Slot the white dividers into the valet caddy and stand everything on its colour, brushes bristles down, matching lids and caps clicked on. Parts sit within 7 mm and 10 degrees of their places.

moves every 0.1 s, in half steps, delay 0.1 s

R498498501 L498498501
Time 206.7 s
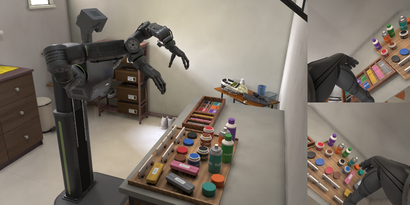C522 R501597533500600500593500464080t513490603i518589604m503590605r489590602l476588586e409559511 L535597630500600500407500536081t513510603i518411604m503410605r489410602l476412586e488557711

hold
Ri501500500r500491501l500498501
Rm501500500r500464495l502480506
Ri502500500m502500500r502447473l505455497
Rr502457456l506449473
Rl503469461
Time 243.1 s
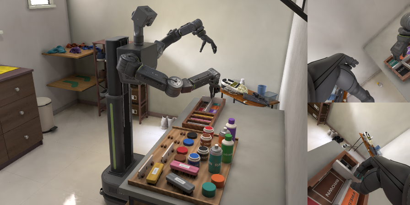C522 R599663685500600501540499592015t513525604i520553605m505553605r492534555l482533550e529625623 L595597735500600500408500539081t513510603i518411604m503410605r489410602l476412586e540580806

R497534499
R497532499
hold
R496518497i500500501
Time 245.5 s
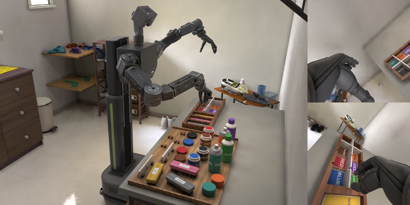C522 R574655637502600501578497563018t513524605i520555605m505554605r492534555l482533550e494622580 L596597735500600500408500539081t513510603i518411604m503410605r489410602l476412586e540580806

R425502365500540500500
R425502365500538500500
R425502365500538500500
R428500366500538500500
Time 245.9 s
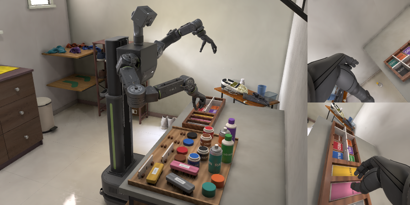C522 R562655616503600501589497545018t513524605i520555605m505554605r492534555l482533550e474619572 L595597734500600500408500539081t513510603i518411604m503410605r489410602l476412586e540580806

R428500366500540500500
R428500366500540500500
R426500367500540500500
R426500367500540500500
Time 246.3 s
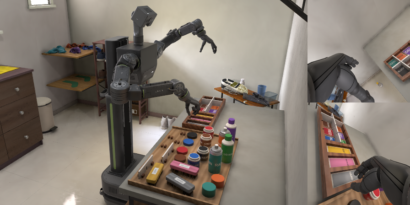C522 R553656597504600501596496527018t513524605i520555605m505554605r492534555l482533550e459614569 L595597734500600500408500539081t513510603i518411604m503410605r489410602l476412586e540580806

R427500369500538500500
R429502368500538500500
R429502368499538498500
R428500366497540499500
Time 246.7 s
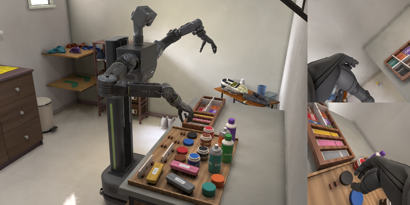C522 R541656576504600501600496505018t513524605i520555605m505554605r492534555l482533550e444605570 L595597734500600500408500539081t513510603i518411604m503410605r489410602l476412586e540580806

R426500367497540499500
R426500367497540499500
R429500374499542498500
R436500384499546498500
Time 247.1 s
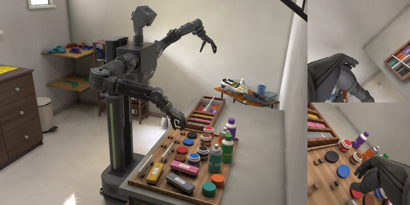C522 R530656554505600500598495483018t513524605i520555605m505554605r492534555l482533550e435597572 L595597734500600500408500539081t513510603i518411604m503410605r489410602l476412586e540580806

R443502399499544498500
R452504417500532500500
R461510432498518501500
R466516443498508501500
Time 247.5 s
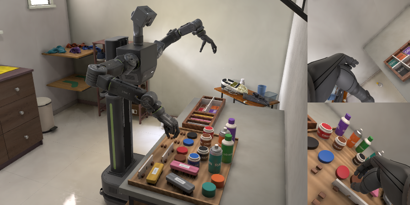C522 R521657536505600499592495462018t513524605i520555605m505554605r492534555l482533550e431594574 L595597734500600500408500539081t513510603i518411604m503410605r489410602l476412586e540580806

R475516456
hold
R493504490
hold
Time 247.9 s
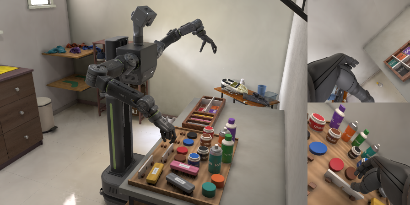C522 R518659531505600498592494460018t513524605i520555605m505554605r492534555l482533550e431594573 L595597734500600500408500539081t513510603i518411604m503410605r489410602l476412586e540580806

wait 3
R499500503
R500500504
hold
hold
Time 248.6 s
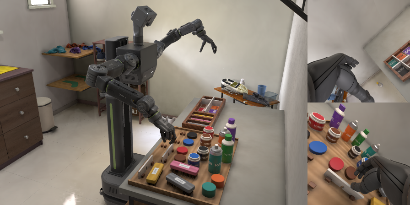C522 R518660531505600498592494460018t513524605i520555605m505554605r492534555l482533550e431594573 L595597734500600500408500539081t513510603i518411604m503410605r489410602l476412586e540580806

hold
R499498503
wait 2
R498514501
R498528501
R498546501
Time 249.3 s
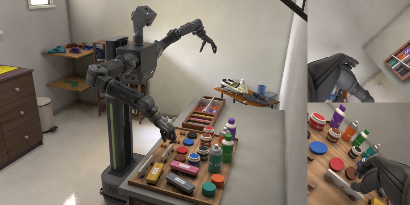C522 R518660531505600498592495460018t513524605i520555605m505554605r492534555l482533550e432595573 L595597734500600500408500539081t513510603i518411604m503410605r489410602l476412586e540580806

R498552501
R498552501
R498546501t499504500i500497500m500497500
R499532503t499506500i500495500m500495500
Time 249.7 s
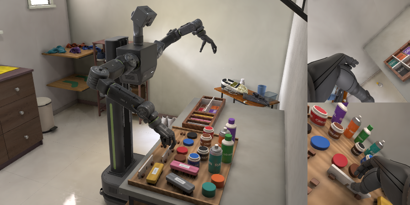C522 R518668531505600498592495460018t513524605i520555605m505554605r492534555l482533550e433597573 L595597734500600500408500539081t513510603i518411604m503410605r489410602l476412586e540580806

R499518503t500506500i500494500m500495500
Rt500506500i500494500m500495500
R498502501t500506500i500494500m500495500
Rt500506500i500494500m500495500
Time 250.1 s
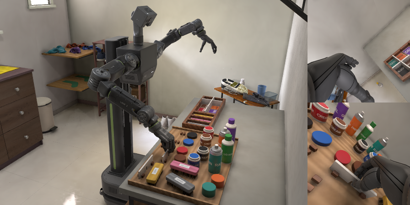C522 R518672531505600498592494460005t513531605i520548606m505548605r492534555l482533550e434598572 L595597734500600500408500539081t513510603i518411604m503410605r489410602l476412586e540580806

Rt500505498i500497499m500498499
Rt501511496i499495498m500497498r500500499l500500499
Rt502517493i498493496m499494496r500500497l500500498
Rt502517493
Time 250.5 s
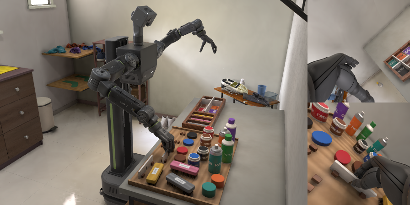C522 R518672531505600498592494460003t513532605i520547606m505547606r492534555l482533550e434599572 L595597734500600500408500539081t513510603i518411604m503410605r489410602l476412586e540580806

Ri498492496l501500498
Rm500493497r500500498l501500498
Rr500500498
R498488501
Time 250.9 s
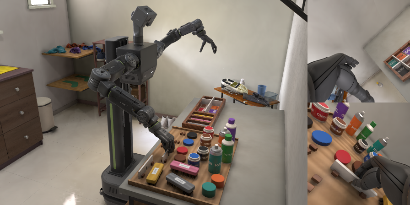C522 R518672531505600498592494460001t513533605i520547605m505547605r492534552l483533547e434599572 L595597734500600500408500539081t513510603i518411604m503410605r489410602l476412586e540580806

R499472503r500500498l500500498
R507456514
R521448539
R530452559500496500500m499493496r499501498l500501499
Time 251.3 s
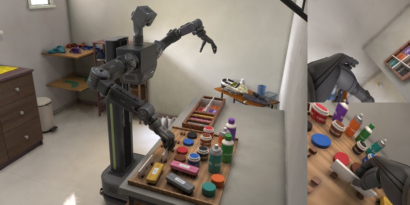C522 R518668532505600498592494460001t513533605i520547605m505547605r492534550l483533545e434597572 L595597734500600500408500539081t513510603i518411604m503410605r489410602l476412586e540580806

R533464564500488500500
R537476573500476500500
R546484589500462500500
R557486610502452499500m500493497r500501499l500501499
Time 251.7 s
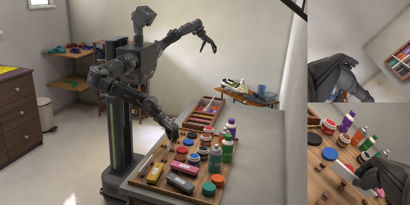C522 R525662544505600498595495470001t513533605i520547605m505547605r491535548l482534544e433596573 L595597734500600500408500539081t513510603i518411604m503410605r489410602l476412586e540580806

R565486624502450499500
R569486631502454499500
R569486633500456500500
R569488633500458500500e553540486
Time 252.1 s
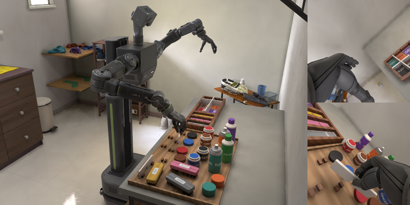C522 R536661564505600500600495496001t513533605i520547605m505547605r492536547l482535543e438601571 L595597734500600500408500539081t513510603i518411604m503410605r489410602l476412586e540580806

R569488633500456500500e563544488
R569488633502456499500
R570488635502456499500
R570488635502458499500
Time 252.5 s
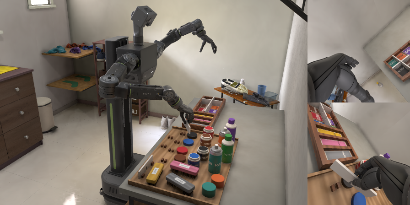C522 R547659585505600501598495520001t513533605i520547605m505547605r492536547l482535543e449609569 L595597734500600500408500539081t513510603i518411604m503410605r489410602l476412586e540580806

R570488635500458500500
R569488633500458500500
R569486633499458498500
R568488634502458499500e620536525
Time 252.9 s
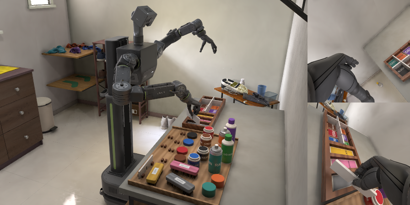C522 R557657604504600502592495540001t513533605i520547605m505547605r492536547l482535543e462615570 L595597734500600500408500539081t513510603i518411604m503410605r489410602l476412586e540580806

R568488634502456499500
R568488634502456499500
R569486633502456499500
R569486633499458498500
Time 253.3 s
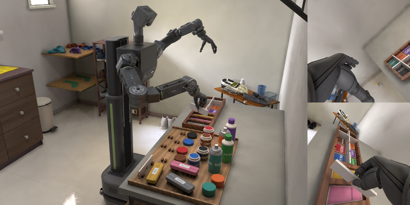C522 R570656628503600504578495563001t513533605i520547605m505547605r492536547l482535543e486622577 L596597734500600500408500539081t513510603i518411604m503410605r489410602l476412586e540580806

R569486633499458498500
R568488634499458498500
R568488634502456499500
R562492621502454499500e608492593
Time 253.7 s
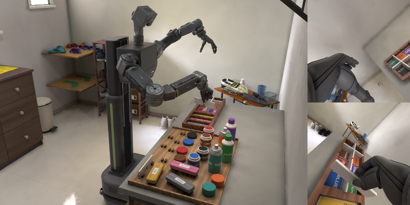C522 R582654650502600504560495579001t513533605i520547605m505547605r492536547l482535543e506623589 L596597734500600500408500539081t513510603i518411604m503410605r489410602l476412586e540580806

R552496601502452499500
R544504583501460497500
R539512574
R533524564
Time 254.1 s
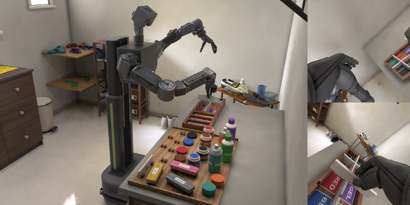C522 R590654665501600505541495591001t513533605i520547605m505547605r492536547l482535543e519622603 L596597735500600500408500539081t513510603i518411604m503410605r489410602l476412586e540580806

R523536549
R512536530
R504524514
hold
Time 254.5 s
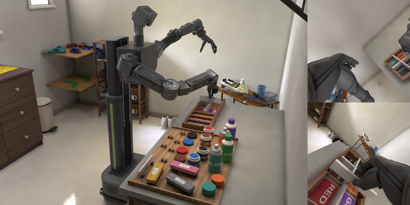C522 R593659672502600505540495592001t513533605i520547605m505547605r492536547l482535543e523624608 L596597735500600500408500539081t513510603i518411604m503410605r489410602l476412586e540580806

hold
hold
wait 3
R496498495
hold
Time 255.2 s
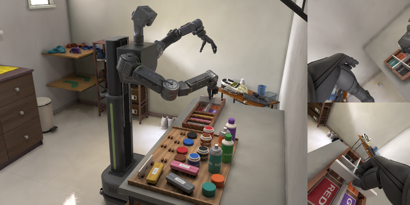C522 R593660672502600505540494592001t513533605i520547605m505547605r492536547l482535543e523625609 L596597735500600500408500539081t513510603i518411604m503410605r489410602l476412586e540580806

hold
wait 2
R497504499497500499500
R495508498496500497500
R495510498496500497500
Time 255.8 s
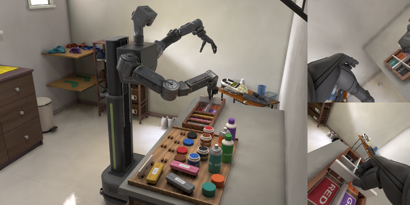C522 R593660672502600505540495592001t513533605i520547605m505547605r492536547l482535543e522625609 L596597735500600500408500539081t513510603i518411604m503410605r489410602l476412586e540580806

R495510498
R497508499
R497508499
R497510499
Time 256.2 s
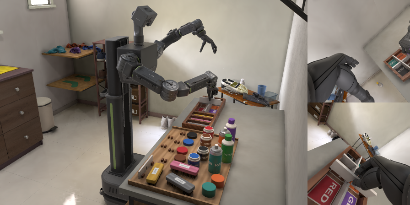C522 R593662671503600503540496592001t513533605i520547605m505547605r492536547l482535543e522625608 L596597735500600500408500539081t513510603i518411604m503410605r489410602l476412586e540580806

R497514499
R497516499
R497518499
R497514499
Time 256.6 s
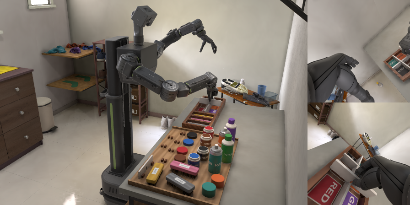C522 R593663672503600504540495592001t513533604i520547605m505547605r492536547l482535543e522626609 L595597735500600500408500539081t513510603i518411604m503410605r489410602l476412586e540580806

R497510499
hold
hold
hold
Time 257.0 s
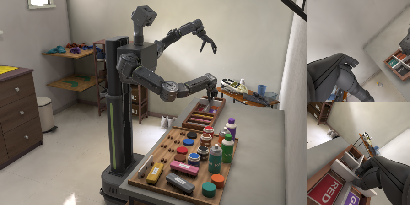C522 R593665672503600504540495592001t513533604i520547605m505547605r492536547l482535543e522627609 L596597735500600500408500539081t513510603i518411604m503410605r489410602l476412586e540580806

Rt501511496i499494498m500494497
Rt500504499i500498499m500498499
Rt500499500i500501500m500501500
Rt500499500i500501500
Rt500498500i500502500m500502500
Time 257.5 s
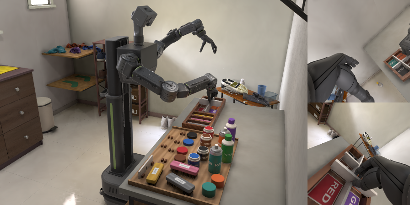C522 R593665672503600504540495592004t512531605i520548605m506549605r492536547l482535543e522627609 L596597735500600500408500539081t513510603i518411604m503410605r489410602l476412586e540580806

Rt500498500i500503500m500503500
Rt500494500i500506500m500506500r500500501l500500501
Ri500504500m500504500r500499504l500499503
Rr500499503
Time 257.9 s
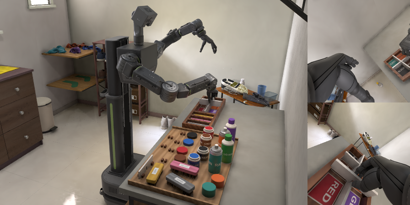C522 R593665672503600503540496592014t512527605i520553605m506554605r492535549l482535544e521627609 L596597735500600500408500539081t513510603i518411604m503410605r489410602l476412586e540580806

Rr500499506l501499504
Rr500499504l500500503
Rr500499504
R497494499r500500502l500500501
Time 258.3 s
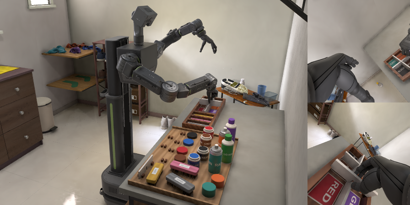C522 R593665672503600503540496592016t512525605i520554605m506554605r492534554l482534548e521627609 L596597735500600500408500539081t513510603i518411604m503410605r489410602l476412586e540580806

R497482499l500500501
R496470497
R496466491497500504500
R492470484495500504500l501499501
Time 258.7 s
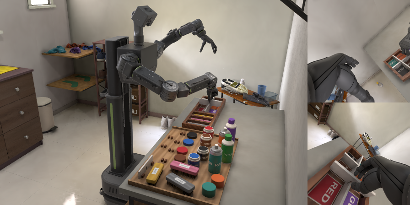C522 R593663671503600503540496592016t512525605i520554605m506554605r492534556l482534549e522626609 L596597735500600500408500539081t513510603i518411604m503410605r489410602l476412586e540580806

R491484482495500504500
R492502484495500504500
R493516490
R495526494
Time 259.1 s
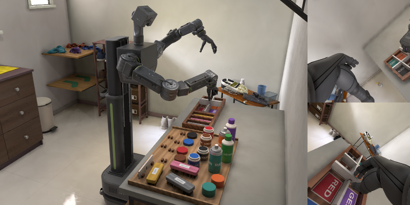C522 R592661669501600501540499592016t512525605i520554605m506554605r492534556l482533550e522624607 L596597735500600500408500539081t513510603i518411604m503410605r489410602l476412586e540580806

R496530497
R497534499m500501501
R497536499
R496540497m500503503
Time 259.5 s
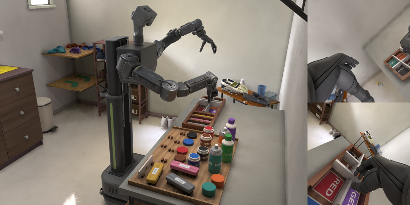C522 R592663669501600501540499592014t512525605i520553605m505551603r492534556l482533550e522625608 L595597735500600500408500539081t513510603i518411604m503410605r489410602l476412586e540580806

R495538494i500501501
Rm500506506
Ri500502501m500507507
Ri500503502m501509508
Rm501510509
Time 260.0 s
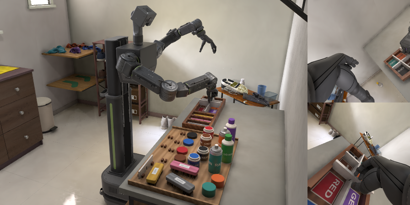C522 R592664670502600502540497592013t512525605i520552605m505549601r492534556l482533550e521626608 L595597735500600500408500539081t513510603i518411604m503410605r489410602l476412586e540580806

Rm501511509
R498508496e504494500
R496494497i500499499
R496482500
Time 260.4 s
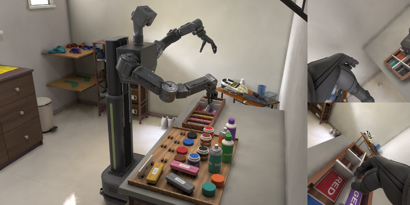C522 R592666668501600501540499592017t513525605i520555607m505555607r492534556l482533550e521626608 L595597734500600500408500539081t513510603i518411604m503410605r489410602l476412586e540580806

R494470501i500499499
R490472502m500501500
R486488502m500495497
R488506503m500494496
